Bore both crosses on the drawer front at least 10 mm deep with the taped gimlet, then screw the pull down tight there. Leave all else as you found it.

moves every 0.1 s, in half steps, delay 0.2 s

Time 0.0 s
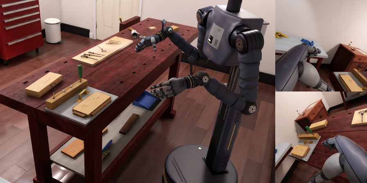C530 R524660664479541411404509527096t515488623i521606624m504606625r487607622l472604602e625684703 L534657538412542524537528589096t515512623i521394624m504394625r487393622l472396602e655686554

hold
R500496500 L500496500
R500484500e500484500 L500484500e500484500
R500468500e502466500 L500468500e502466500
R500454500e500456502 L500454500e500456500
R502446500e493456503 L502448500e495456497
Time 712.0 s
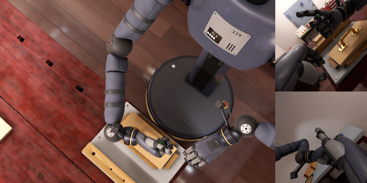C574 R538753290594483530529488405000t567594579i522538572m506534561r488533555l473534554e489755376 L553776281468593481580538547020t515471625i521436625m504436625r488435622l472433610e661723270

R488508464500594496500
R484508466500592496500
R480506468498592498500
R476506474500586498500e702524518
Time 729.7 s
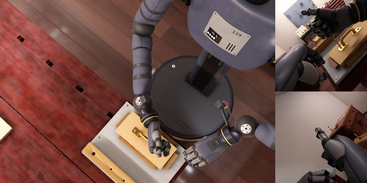C574 R537753277581482445442488419000t568594579i522538571m506533558r488532551l473534550e513770402 L553776281468593481580538547020t515471625i521436625m504436625r488435622l472433610e661723270

R496490500500496498500i500502494
R508490516498452498500
R512494526498422498500i500501500m500502502r500501502l500501502
R510500532500410500500
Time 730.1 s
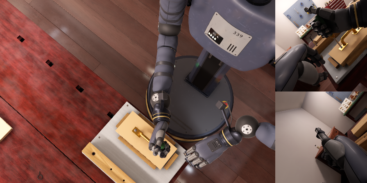C574 R535753273563482425422489438000t568594579i522538570m505533558r488532551l473534550e532773403 L553776280467593481580538547020t515471625i521436625m504436625r488435622l472433610e661723270

R510500532500408502500
R506500534500408502500i500501499m500502501r500501501l499501501
R500498536500408504500i500501496m500502498r500502499l499501499
R492498536500408502500i500501491m500504494r500502495l499502496
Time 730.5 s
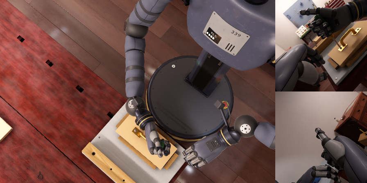C574 R539752282595480474472489405000t567594579i522539573m505533561r488532554l473534553e501766396 L552776281468593481580538547020t515471625i521436625m504436625r488435622l472433610e661723270

R486500532500408502500
R484500528500412502500
R484496524500424502500
R490496514500456502500
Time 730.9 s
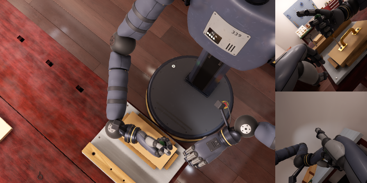C574 R537752291590481538537489408000t567594579i522538571m505533559r488533552l472534551e491755373 L553776281468593481580538547020t515471625i521436625m504436625r488435622l472433610e661723270

hold
Ri501502494
R500500504498498500500
hold
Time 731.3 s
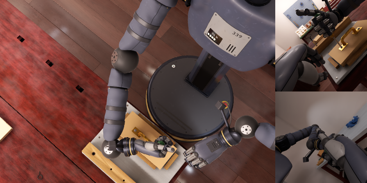C574 R534752295572481566566489425000t567594579i522538571m505533558r488532552l472534550e493746357 L553776280468593481580538547020t515471625i521436625m504436625r488435622l472433610e661723270

hold
R500502498
R500502500
R500504500
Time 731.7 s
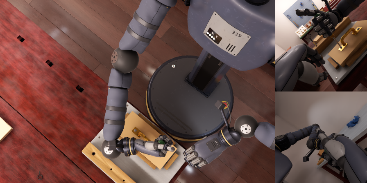C574 R534752296572481567566489426000t567594579i522538571m505533559r488532552l472534550e494746356 L553776280468593481580538547020t515471625i521436625m504436625r488435622l472433610e661723270

R500508500
R500510500
R502510498500506500500i500501500m500502502r500501502l500501502
R508512488500532500500m500502501e481528554
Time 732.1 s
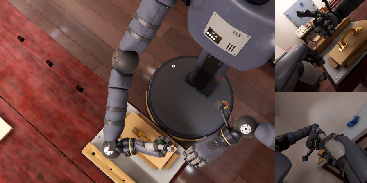C574 R534753296572481567566489426000t567594579i522538571m505533559r488532552l472534550e494746356 L553776280468593481580538547020t515471625i521436625m504436625r488435622l472433610e661723270

R512510478502562500500i500501499e473554604
R512510474502580498500i500501499m499502501r500501501l499501501e487568630
R510508470500588496500i500501492m499504494r500502495l499502496e513568632
R506508466502592496500l499502495e537562624
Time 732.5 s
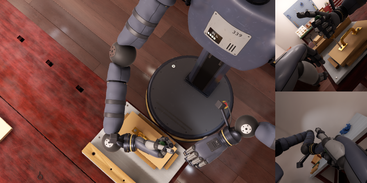C574 R537754293585483550548489413000t567594579i522539573m506533561r488532554l473534553e491751366 L553776281468593481580538547020t515471625i521436625m504436625r488435622l472433610e661723270

R502508462502594494500e561558611
R492508464500594496500
R486508466500592498500m500504497
R482508468498592496500 L498500498
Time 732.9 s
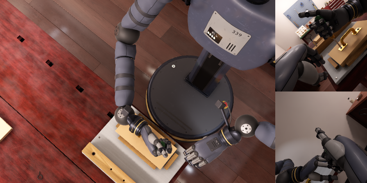C574 R540753284598482488486488402000t568594579i522538571m505533558r488532551l473534550e496764392 L553776281468593481580538547020t515471625i521436625m504436625r488435622l472433610e661723270

R476506470498592496500
R478502480500568498500e672512506
R488494492e574500501
R500490504500482498500e440498503
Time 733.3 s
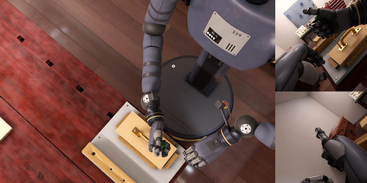C574 R536753275570481431429488431000t568594579i522538571m505533558r488532551l473534550e527773403 L553776281468593481580538547020t515471625i521436625m504436625r488435622l472433610e661723270

R510490518498440498500i500501499m500502501r500501502l500501502e338486496
R512496528500418498500
R510500532500410500500i500501499m500502501
R508500534500408502500i500501492m500504495r500502496l499502496
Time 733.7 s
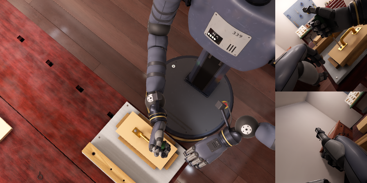C574 R536752275575481436434488426000t568594579i522538571m505533559r488532552l473534550e519772402 L553776280468593481580538547020t515471625i521436625m504436625r488435622l472433610e661723270

R504502534500408502500
R498500534502408502500
R490500536500408502500e455436380
R484500532500410502500
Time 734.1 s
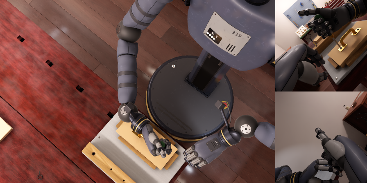C574 R539752285598480495493488401000t567594579i521538571m505533559r488532552l472534550e494762390 L553776280468593481580538547020t515471625i521436625m504436625r488435622l472433610e661723270

R480500528500412502500
R486498520500432502500i501502494
R492498510498466502500
R498498506498490502500
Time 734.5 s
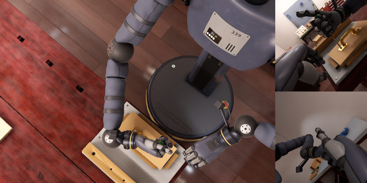C574 R536752294581480555554489417000t568594579i521538571m505533558r488532551l472534550e491749363 L553776281468593481580538547020t515471625i521436625m504436625r488435622l472433610e661723270

R498498504i500501500m500502502r500501502l500501502
Ri500502494m500504497r500502498l500502499
R500500500
R502502500
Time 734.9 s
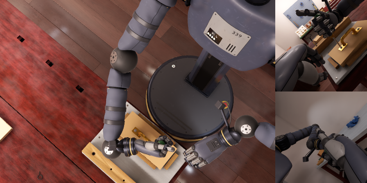C574 R534752296572481567566489426000t568594579i522538571m505533559r488532552l472534550e493745356 L553776281468593481580538547020t515471625i521436625m504436625r488435622l472433610e661723270

R500504502
R498506502
R498508500
R500510500i500501500m500502502r500501502l500501502
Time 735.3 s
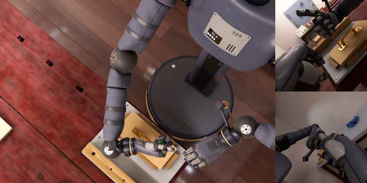C574 R534753296572481567566489426000t568594579i522538571m505533558r488532552l473534550e493745356 L553776280468593481580538547020t515471625i521436625m504436625r488435622l472433610e661723270

R504512494500518502500i500501499m500502501
R510514482502548500500i500501499m500502501
R514512476502572498500i500501499m500502501r500501502l499501501e479562620
R512512472502584498500i501501492m500504495r500502495l499502496e495564632
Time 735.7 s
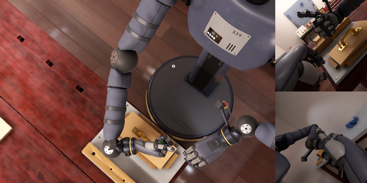C574 R535754295575483564563488423000t568594579i522539572m506533560r488532554l473534552e492746358 L553776281468593481580538547020t515471625i521436625m504436625r488435622l472433610e661723270

R508510468502590496500e521564628
R504510464502592494500e547562618
R496510462500594496500e571556603
R488510464500594496500l499502498e599554585
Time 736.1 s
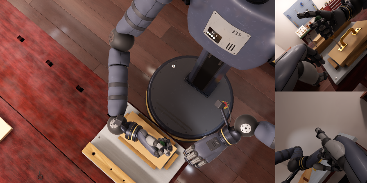C574 R539754288598483513511488401000t568594579i522539571m506533559r488532552l473534551e491758383 L553776281468593481580538547020t515471625i521436625m504436625r488435622l472433610e661723270

R484510466500594496500m499504497
R480508468500594496500i500501494
R478506474500582496500
R484498486500548496500
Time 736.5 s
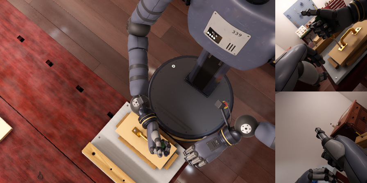C574 R538754278585482450447488416000t568594579i522538571m506533558r488532551l473533550e509769401 L553776281468593481580538547020t515471625i521436625m504436625r488435622l472433610e661723270

R494490498500508498500
R506488512498462498500
R512494524498430498500i500501499m500502501r500501502l500501502
R510500530500414500500e318456468
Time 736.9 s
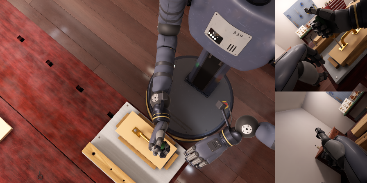C574 R535753273562482424422488439000t568594579i522538571m505533558r488532551l473534549e533773403 L553776280467593481580538547020t515471625i521436625m504436625r488435622l472433610e661723270

R510500532502410502500i500501493m500504496r500502497l499502498e351444446
R506500534502408502500m500504495e389442427
R502502536502408502500e425444407
R492500536500408502500e451442389
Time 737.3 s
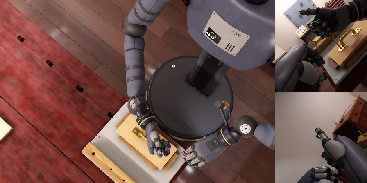C574 R538752281593481470467488406000t567594579i522539572m505533560r488532553l473534551e499765397 L552776281468593481580538547020t515471625i521436625m504436625r488435622l472433610e661723270

R488500534500408502500e475438374
R484500530500412502500e501436366
R482498526500418500500e525434366
R488498518500446500500e525452408
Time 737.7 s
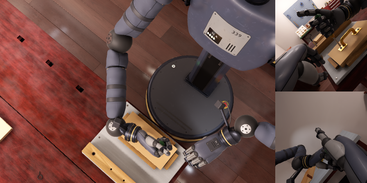C574 R538753291592481534532489406000t568594579i522538571m505533558r488532551l472534549e488753375 L553776281468593481580538547020t515471625i521436625m504436625r488435622l472433610e661723270

R496498508498478502500
R500498504498494502500
Ri501502494r500502498
R500500502
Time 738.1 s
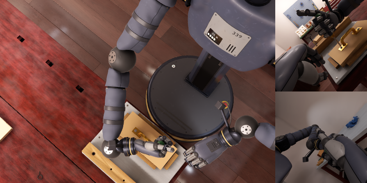C574 R534752295572481566566489425000t568594579i522538571m505533558r488532551l472534549e491744357 L553776280468593481580538547020t515471625i521436625m504436625r488435622l472433610e661723270

R502506500
R502510498
R502512498
R502514498500504500500i500501500m500502502r500501502l500501502
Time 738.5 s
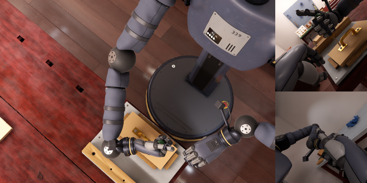C574 R534753296572482567566489426000t568594579i522538571m505533558r488532551l472534549e492744356 L553776280468593481580538547020t515471625i521436625m504436625r488435622l472433610e661723270

R508514490500528498500i500501499m500502501
R516506480500558498500i500501499m500502501
R518502476500578498500i500501499m500502501r500501502l500501501
R516500472498586496500l499501501e521574630 L502498502
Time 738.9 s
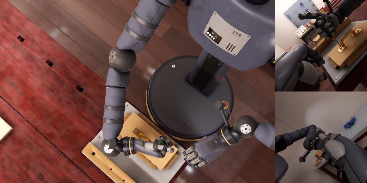C574 R535755294578482561560489420000t567594579i522539573m506533560r488532553l473533551e491746359 L553776280468593481580538547020t515471625i521436625m504436625r488435622l472433610e661723270

R510500466498590496500i500501499e545568622
R504500464500592496500i500500491m500504494r500502494l499502495 L502500498
R498500464500592496500
R494498466498592496500
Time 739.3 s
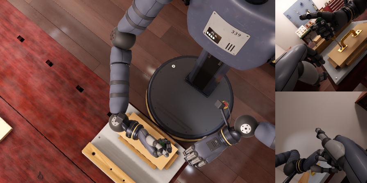C574 R539755286598483506504489401000t567595579i522540574m506533562r488532555l473533553e492760386 L553776281468593481580538547020t515471625i521436625m504436625r488435622l472433610e662723270

R488498470498590498500
R484498472498586498500 L500500500
R484496478500570498500
R490488490502538498500
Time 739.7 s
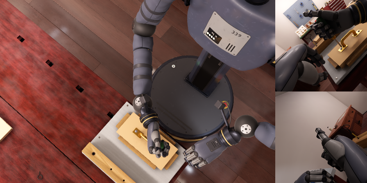C574 R537755277581482444442488420000t567595579i522539571m506533558r488532551l473533549e515771402 L553776280468593481580537547020t515471625i521436625m504436625r488435622l472433610e661723270

R500482502500494498500
R510488514498450498500
R512496524500422498500i500501500m499502502r500501502l500501502
R510502530502410500500
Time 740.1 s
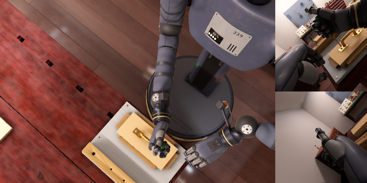C574 R535753273563482425422488438000t567595579i522538571m506533558r488532551l473533549e533772403 L553776280467593481580538547020t515471625i521436625m504436625r488435622l472433610e661723270

R510502534502408500500
R508500536500408500500i500501499m500502501r501501501l500501501
R500500536500408502500i500501496m500502498r500502499l500501500
R492500536500408502500i501500491m500504494r500502495l499502496
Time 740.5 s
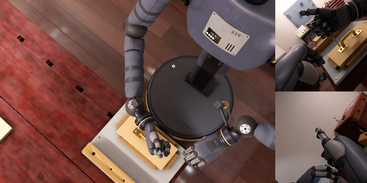C574 R538753281595481474472489405000t567595579i522539573m505533561r488532554l473534552e500766396 L552776280468593481580537547020t515471625i521436625m504436625r488435622l472433610e661723270

R486498532500410500500l499502495
R484498528500412500500
R484498524498424502500
R492496514498456502500
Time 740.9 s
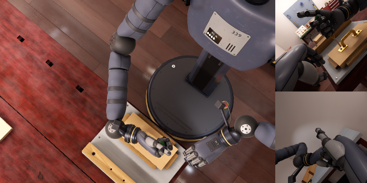C574 R537753291591481538536489407000t567595579i522539571m505533559r488532552l472534550e491755373 L553776280468593481580538547020t515471625i521436625m504436625r488435622l472433610e661723270

R498496506500484500500
hold
hold
hold
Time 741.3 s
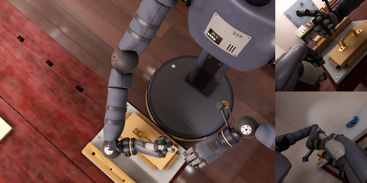C574 R535752295572481566566489425000t567595579i522538571m505533558r488532552l472534549e494746357 L553776280468593481580538547020t515471625i521436625m504436625r488435622l472433610e661723270

R504502498
R508504496
hold
R502500500
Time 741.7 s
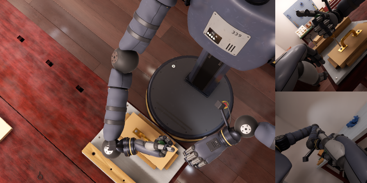C574 R534753295572481567566489426000t567595579i522538571m505533558r488532552l472534549e494746356 L553776280468593481580538547020t515471625i521436625m504436625r488435622l472433610e661723270

hold
hold
hold
hold
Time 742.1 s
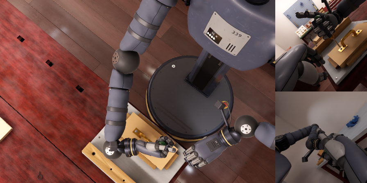C574 R535753295572481567566489426000t567595579i522538571m505533558r488532552l472534549e495746356 L553776280468593481580538547020t515471625i521436625m504436625r488435622l472433610e661723270

hold
R498500502
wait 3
R502504500
R502510500
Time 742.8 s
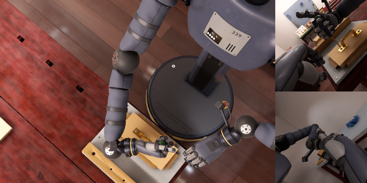C574 R535753295572481567566489426000t567595579i522538571m505533558r488532552l472534549e495746356 L553776280468593481580538547020t515471625i521436625m504436625r488435622l472433610e661723270

R500512500
R500512500500504500500
R506514490500530500500i500501500m500502502r500501502l500501502e479528552
R512514480502560500500i500501499m500502501e473556602
